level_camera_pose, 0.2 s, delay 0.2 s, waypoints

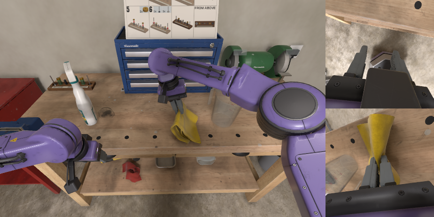R 65 405 440, 32 95 -2, -94 32 9, 9. L -228 461 265, -1 94 34, 100 0 2, 52. Base. Head 0 42. Camera 1405, 0 67 74, 100 0 0
R516601360532595498406532509009 L443615316499594534600500502052 B500500500 E500500

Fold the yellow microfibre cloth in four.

R519595361524597495406524525005 L443615316499594535600500502052 E500501
